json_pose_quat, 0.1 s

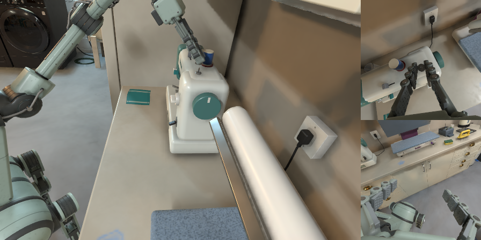R 260 -265 276, 74 38 -56, 23 -92 -32, 116. L 524 554 340, 51 33 -79, 54 -84 0, 19. Camera 822 91 525, -47 65 -60, 77 64 9
{"right": {"position": [0.260, -0.265, 0.276], "rotation": [0.199, -0.881, -0.035, -0.427], "gripper": 0.116}, "left": {"position": [0.524, 0.554, 0.340], "rotation": [0.092, -0.908, -0.266, -0.310], "gripper": 0.019}}

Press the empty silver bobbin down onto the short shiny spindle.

{"left": {"position": [0.527, 0.556, 0.334], "rotation": [0.092, -0.907, -0.267, -0.312], "gripper": 0.014}}
